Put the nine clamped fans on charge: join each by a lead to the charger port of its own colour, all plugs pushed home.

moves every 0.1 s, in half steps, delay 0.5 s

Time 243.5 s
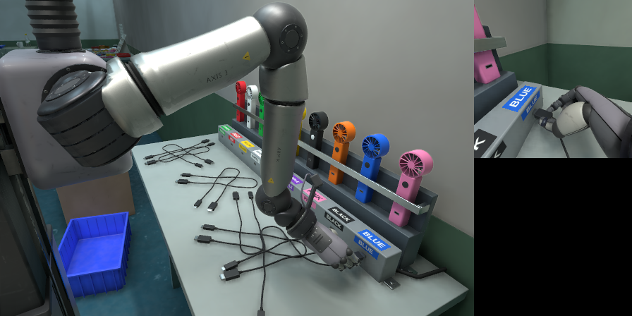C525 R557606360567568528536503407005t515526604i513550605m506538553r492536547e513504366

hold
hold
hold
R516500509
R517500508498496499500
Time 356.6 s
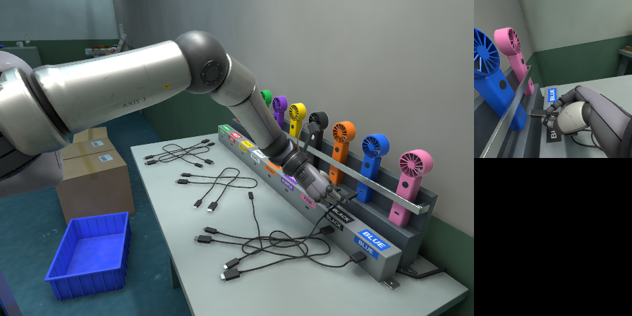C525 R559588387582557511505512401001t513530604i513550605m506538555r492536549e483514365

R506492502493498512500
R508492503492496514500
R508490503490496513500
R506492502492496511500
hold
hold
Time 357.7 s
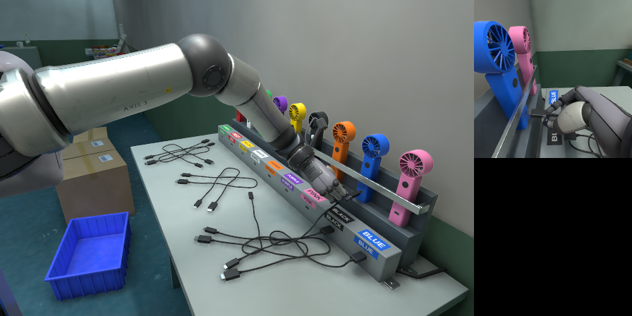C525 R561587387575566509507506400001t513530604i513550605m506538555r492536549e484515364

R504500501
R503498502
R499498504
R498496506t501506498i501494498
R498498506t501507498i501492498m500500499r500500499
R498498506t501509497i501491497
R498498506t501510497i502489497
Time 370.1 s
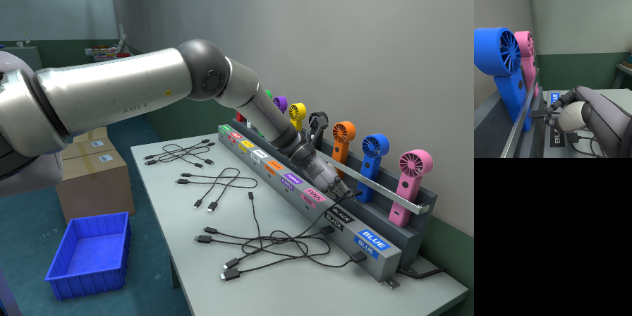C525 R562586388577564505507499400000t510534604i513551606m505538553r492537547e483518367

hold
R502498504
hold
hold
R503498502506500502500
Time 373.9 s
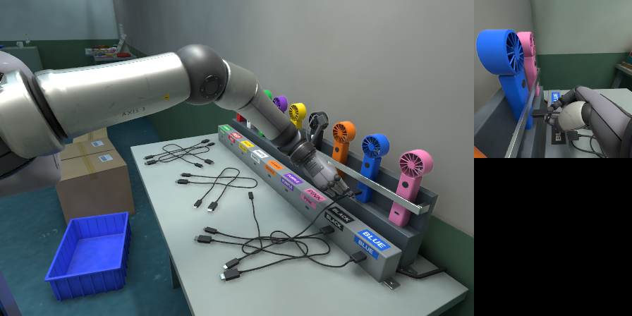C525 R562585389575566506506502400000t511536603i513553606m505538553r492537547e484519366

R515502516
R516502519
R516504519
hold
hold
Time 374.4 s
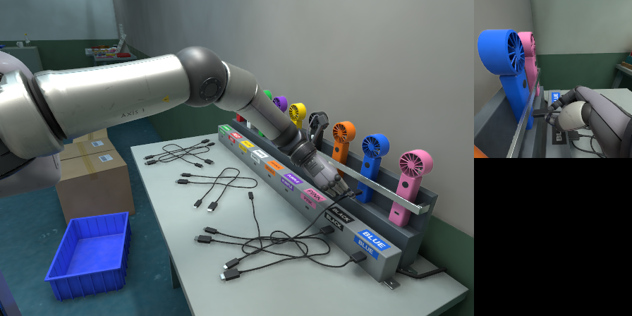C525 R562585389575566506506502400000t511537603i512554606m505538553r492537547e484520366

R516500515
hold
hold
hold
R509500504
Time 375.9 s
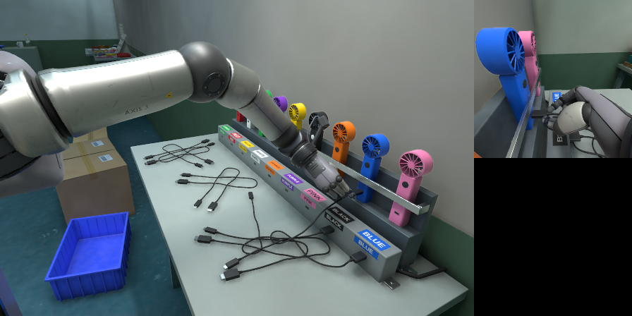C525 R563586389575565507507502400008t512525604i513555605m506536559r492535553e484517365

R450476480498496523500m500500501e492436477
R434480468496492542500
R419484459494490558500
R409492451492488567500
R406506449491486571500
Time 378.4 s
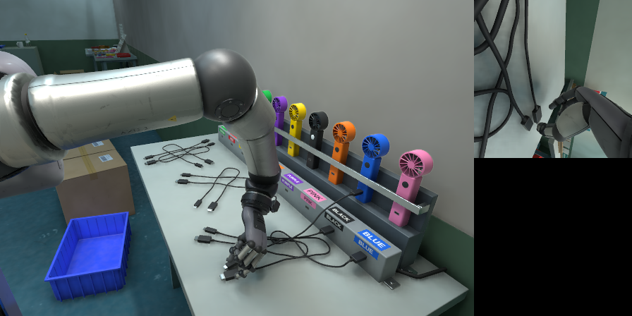C525 R498609357440576477535500406018t513518604i513561605m506536562r492534555e493518344

R504524501t500498500i500501500
R488526496
R476518492
R472508491t500500501i500499500e500492497
R479502492t500504500i500497500e500492500
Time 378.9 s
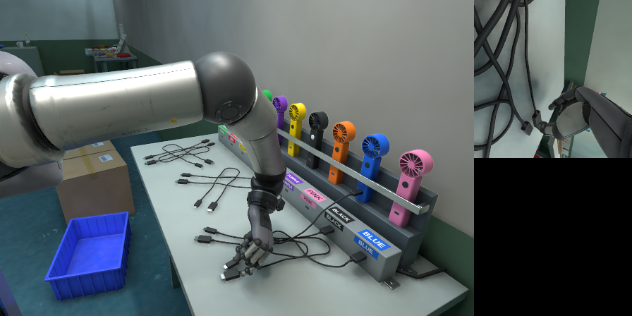C525 R503609358440577477535500406015t513520604i513559605m506536562r492534555e493520346

R488502496t501510498i501492499m500500498r500500498
R494504501t500506500i500497501m500501500r500500501
R496506505i500497500r500500501
R495506506t500501501i500498501
R494506508t500503500i500496500
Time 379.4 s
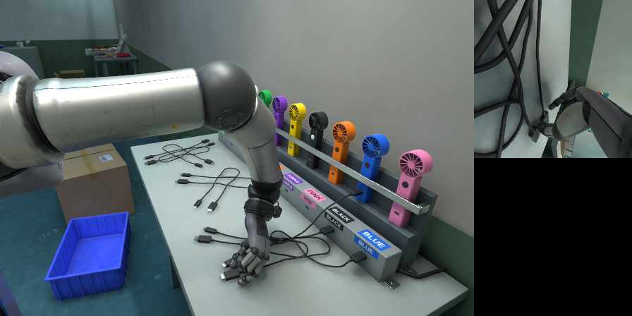C525 R499613356440577477535500406015t513520605i513559605m506536562r492534555e493521346

Rt501504500i500499500
R495504504t501501500i501497499
R496502499t502506498i502489497m500499499r500500499
R498498496t502511496i503482495m500500497r500500497
R498494496t502515494i503480493
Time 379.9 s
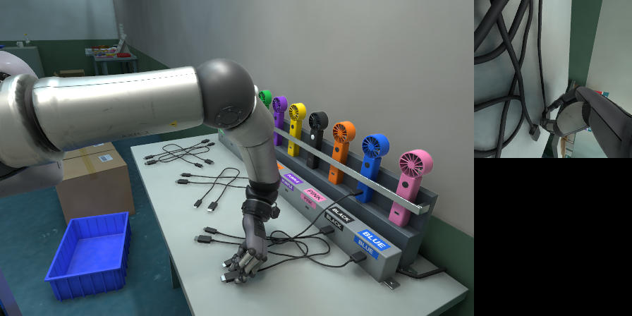C525 R499613357440577477535499406007t512527604i512556606m506537562r492534556e493521347

R500488497i503483494m500500497
R498480499t501514496i502487496m500500497r500500498
R498476499t501509498i501492498r500500498
R497480500t501507498i501494498m500500497r500500498
Ri501493498r500500498
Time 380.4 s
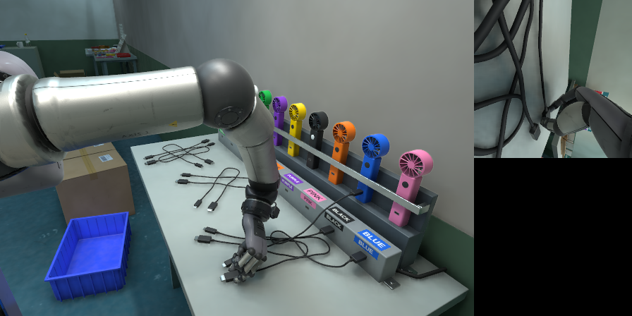C525 R499613356440577477535500406005t512528604i513553605m506537560r492534553e493521346

Rm500500498r500500498
Rm500500498r500500498
hold
hold
R501492506498490496500r500501499
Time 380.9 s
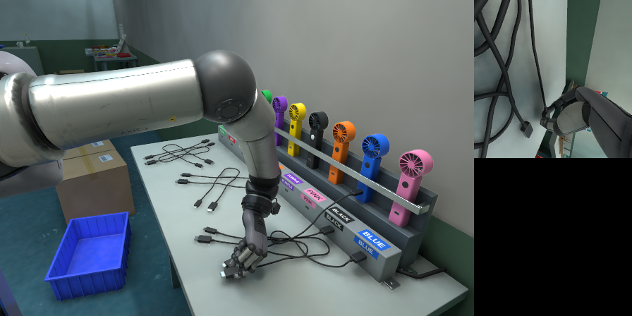C525 R499610356440577477535500406005t512528604i513554605m506537556r492534551e493518345

R502484511497476490500
R504474521495458484500
R505468526494442478500
R506466532495434474500
R507468533496430472500
R509472534498430473500
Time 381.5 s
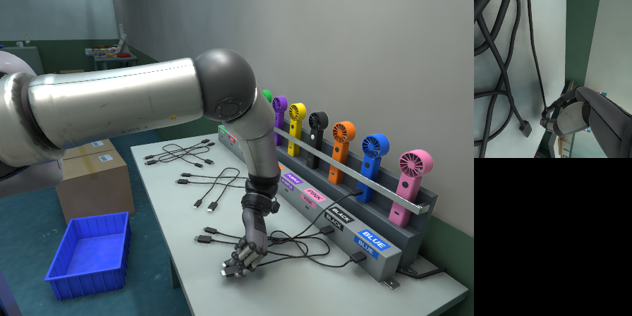C525 R499609357442578474540499408005t512528604i513554605m506537554r492535548e493517346

R512476534501430476500
R512482534501430478500
R512486534503428480500
R513490532504428481500
R515492534506428482500
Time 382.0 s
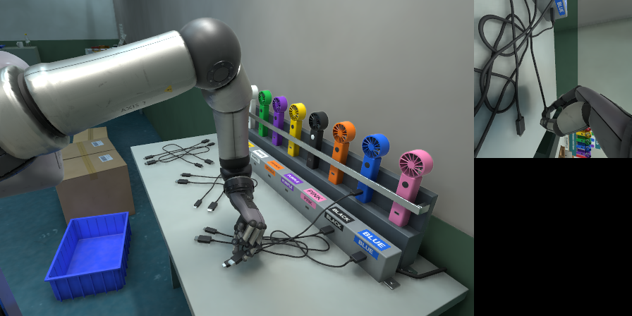C525 R502603362475584452575486435005t512528604i513554605m506537554r492535548e487508355

R515496534509428484500
R516498535508426486500
R517498533507426490500
R519498534506426492500
R519498534506426495500
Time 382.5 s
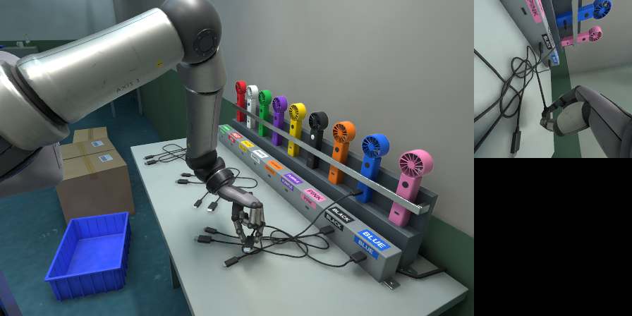C525 R507600369514586451594474480005t512528604i513554605m506537554r492535548e480501362

R522500534505424496500
R523500535503424500500
R523500535500424500500
R525498536496424502500
R527498538494424501500t501509497i502491498m500501499r500501499
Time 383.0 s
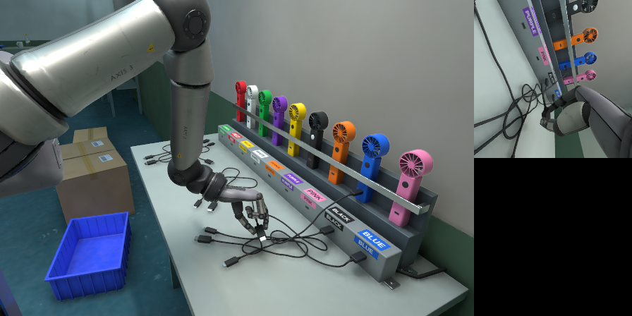C525 R512600377542586471589466529005t512528604i513554605m506537554r492535548e477498364

R528498539490424500500i501492498
R528500539487426498500t501507498i501493498
R529502537482426497500t501508497i501491497
R532506537479426494500t501510497i502489497
R535508534477428490500t501512496i502487496
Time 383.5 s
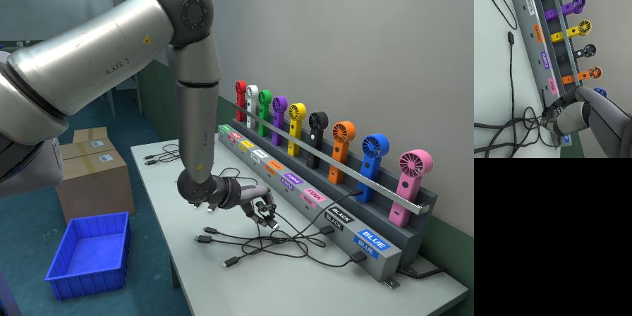C525 R518600385550586497561467572005t512528604i513554605m506537554r492535548e479496359

R537512531478430486500t501514496i502486496
R538514529477432480500t501516495i502485495
R541516526477434478500t502516494i503484494
R536516522479442474500t502516494
R530516517484450475500
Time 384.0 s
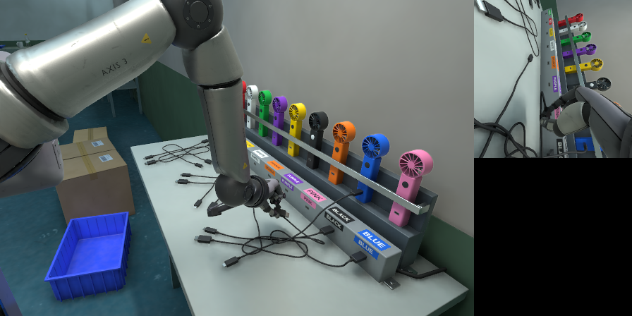C525 R525601393550586513514477596005t512528604i513553605m506538553r492536547e483497353

R522512514488462479500
R516510509492474484500t501511497i500489497
R508506506496486489500t501507498i499494498
hold
R499498502i501493498
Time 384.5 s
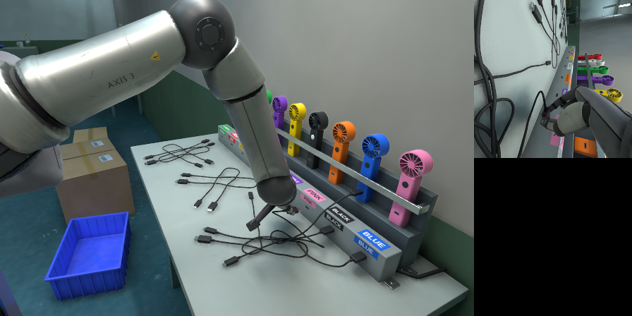C525 R533605399555580524468494595005t512528604i514553605m506538553r492536547e486504353

hold
hold
hold
hold
hold
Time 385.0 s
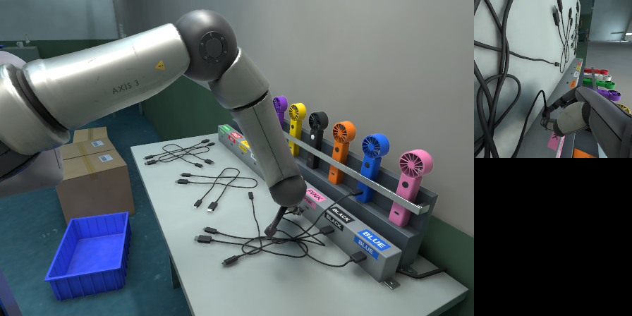C525 R536606400558577528457500590005t512528604i513554605m506538553r492536547e487507355

hold
hold
hold
hold
hold
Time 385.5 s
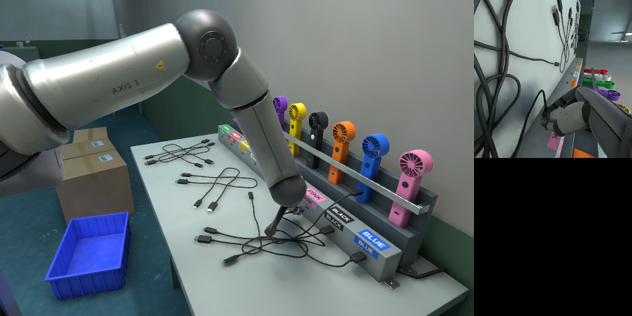C525 R536606400558577528457500590005t512528604i513554605m506538553r492536547e487507355

R502498501500496500500
R505498504502494501500
R509498504502494501500
R508498506
R506496505
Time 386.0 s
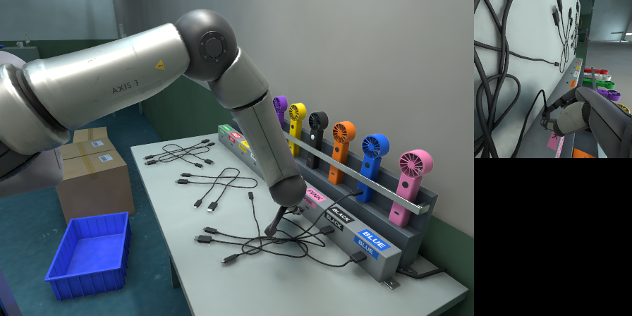C525 R536606400558577528457500590005t512528604i513554605m506538553r492536547e487507355

hold
hold
hold
hold
hold
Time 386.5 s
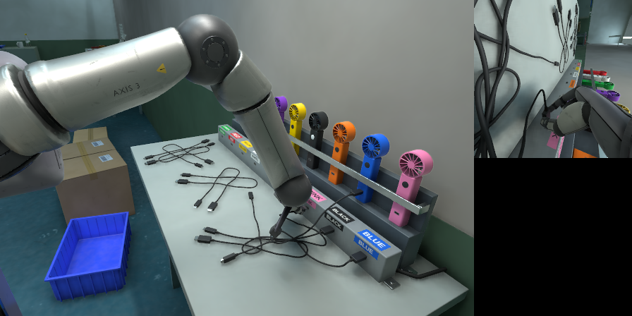C525 R537606401556577530454499589005t512528604i513554605m506538553r492536547e487509355

hold
R498500499
R500500497
R501502496
hold
R501500496
R501500496
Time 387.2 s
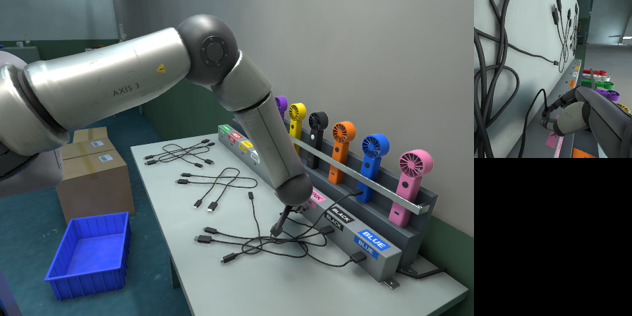C525 R537606401556577530454499589005t513528604i513554605m506538553r492536547e487509355

R501500496
R501500496
hold
Ri501491498
R500500500t502509497i502490497
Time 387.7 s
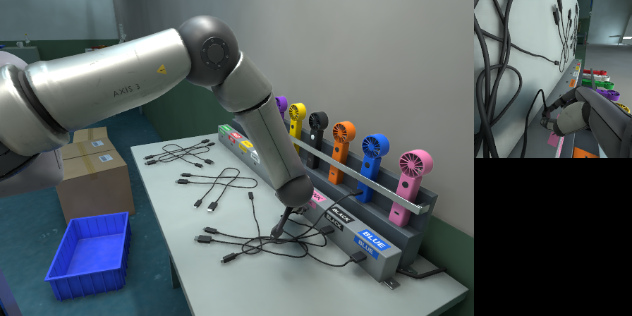C525 R538606400556577530454499589005t512528604i513554605m506538553r492536547e488509355

Rt502511497i502488497
Rt503513496i502486496
Rt503514495i502485495
Rt503516494i502483494
R500498503500498500500
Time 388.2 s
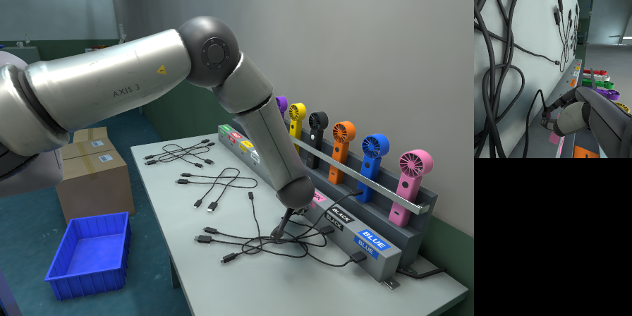C525 R538606400556577530454499589005t512528604i513554605m506538553r492536547e488509354

R502498504500496500500
R502498507500492500500
R504498508500492500500
R504498508
R502498507500496500500
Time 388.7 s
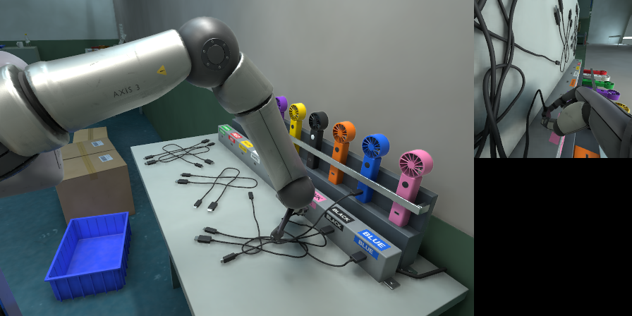C525 R538606400556577530454499589004t512529604i513554605m506538553r492536547e488509354

hold
hold
Rt500515494
hold
Rt500518493i504480493
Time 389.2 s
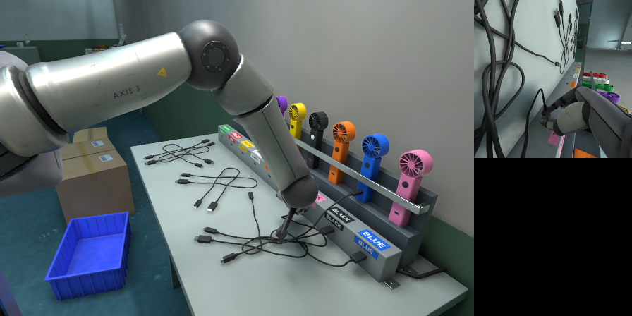C525 R538606401555577533450499587004t514529604i513554605m506538553r492536547e488510355

R502500504t500525489i505473488
R504500505t501526488i505472487
R504498505498498499500t501526487
R505498506
R508498506
R512500507500496497500
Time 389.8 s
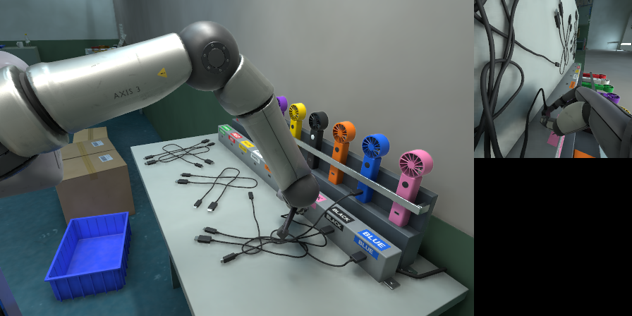C525 R539606401555577533449499586004t514529604i515554606m506538553r492536547e488511355

R514500508497496498500
R515500506497496498500
R517500508497498498500t499525488
R517500508
hold
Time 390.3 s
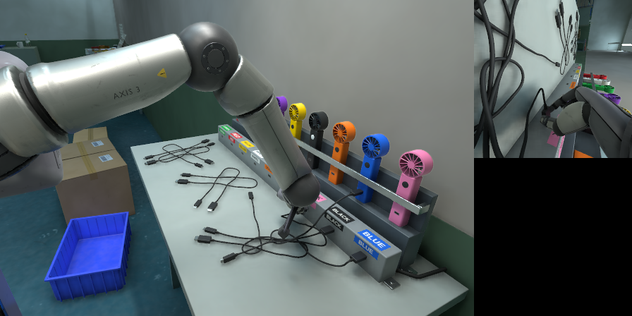C525 R539606401554577533448500586003t515530603i513554605m506538553r492536547e488511356

Rt497524489
hold
hold
R515500506500498497500
R518498506t496524489i506471486
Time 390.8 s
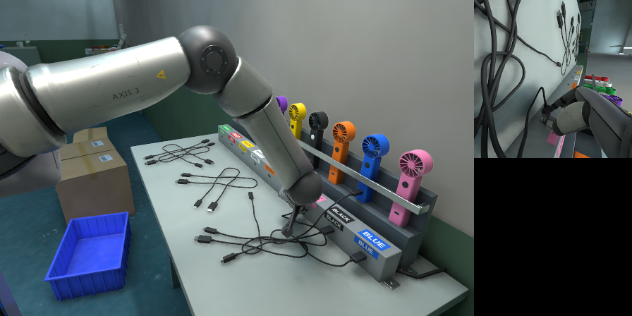C525 R540606401554577533446502584003t516531603i513554605m506538553r492536547e488512357

R518498506497496498500
R520498507
R520500507
R515502506
hold
Rt496524489
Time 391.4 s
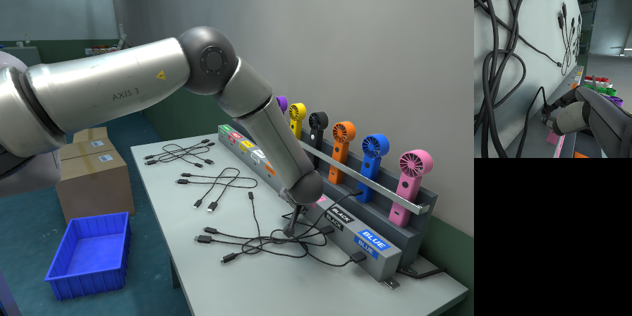C525 R540606401554577533445503583003t516531603i513554605m506538553r492536547e488513357

R515502506
hold
hold
hold
R515502506t495524488i506470485
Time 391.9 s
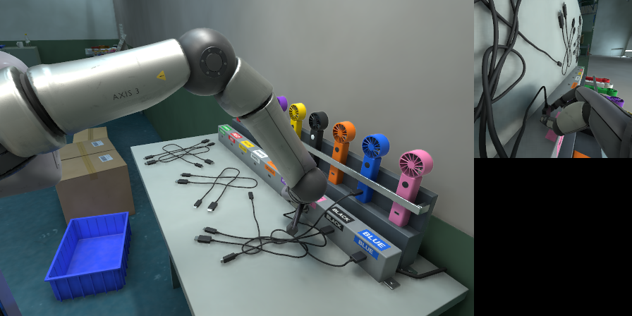C525 R541606402554578533444504583003t515530603i513554605m506538553r492536547e487513357

R517502508
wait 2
R512500504
R505500504t496518492i504477490
R500498500500500500500t498506498i501492498
R494498498t500499500i500501500
Rt500498500i500502500
R494496498t500497500i500503500
R494494498t500496500i500503500
R491490498t499491501i500506500m500499504r500499504
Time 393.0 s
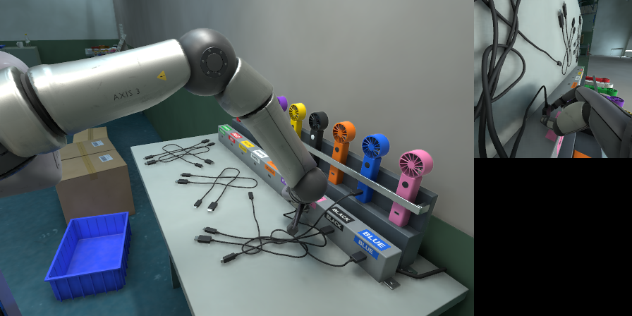C525 R541606402554577533444504583004t515530603i513554605m506538553r492536547e487513357

R485480494i500503500m500500505
R471470485t498496501i500499500m499500505r500499505
R439466471m499500505r500499504
R404468455r500499504
R379470444m500500502e475416464
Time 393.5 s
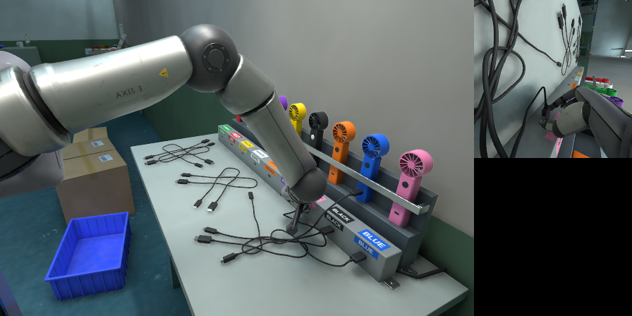C525 R540605401554578533444503583012t515524604i513560606m506538554r492536548e487511357

R370472440m500500502
R369472438
R372474441
R389478448
R412482461
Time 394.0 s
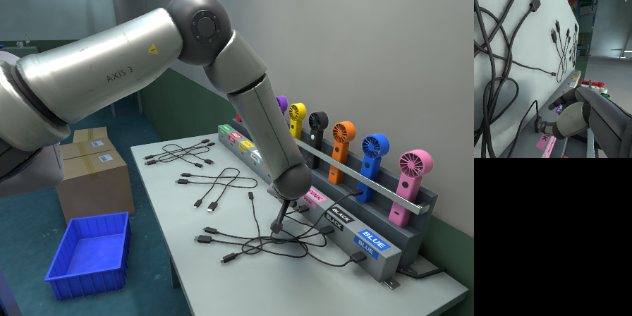C525 R527599395554577533444504583015t513520605i513559606m505537560r492534555e484498353

R448490476
R476494489
hold
hold
hold
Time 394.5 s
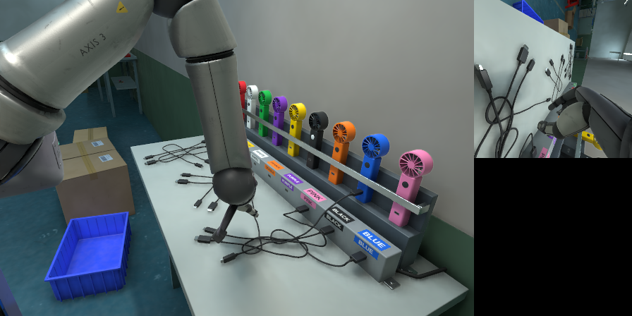C525 R503594383554577533444504583015t513520605i513559606m505537562r492534555e478486347

hold
R499500502
hold
R498502503
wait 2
R499498502
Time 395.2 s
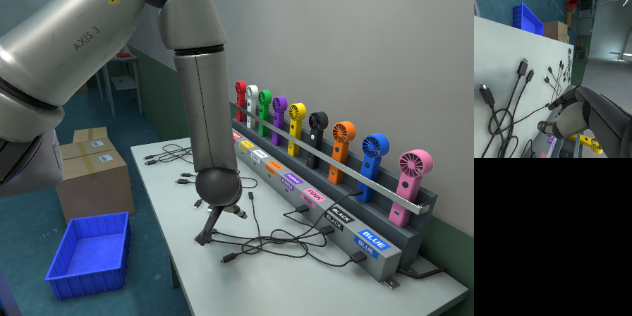C525 R500594381554578533444504583015t513520605i513559606m505537562r492534555e477485347

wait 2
B505500500
B517499500
B533498500
B543497500
B544497500
B534498500
